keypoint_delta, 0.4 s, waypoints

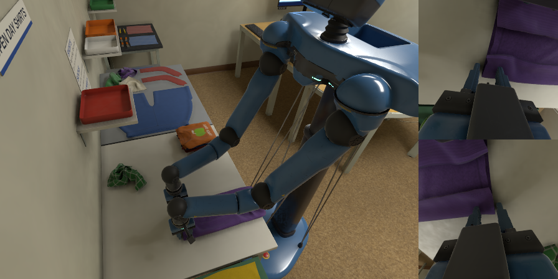R -110 997 619, 10 99 -1, -94 9 -32, 38. L -75 998 488, 7 99 7, 94 -9 32, 38. Base. Camera 1023, 2 68 73, 100 -3 0

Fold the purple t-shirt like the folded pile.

R501513499 L500508500 B500500500
